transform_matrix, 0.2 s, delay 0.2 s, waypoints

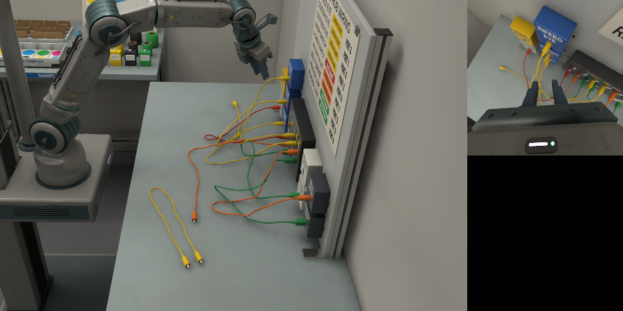R 657 136 262, 34 25 -91, 59 -81 0, 28. Base. Camera 495 -1257 968, 5 81 -59, 100 -3 4
matrix: 0.731 0.590 0.341 0.657 0.535 -0.807 0.251 0.136 0.423 -0.001 -0.906 0.262; gripper: 0.028
base: 0.000 0.000 0.000

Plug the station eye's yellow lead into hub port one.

matrix: 0.393 0.906 0.159 0.629 0.833 -0.424 0.354 0.251 0.388 -0.007 -0.922 0.237
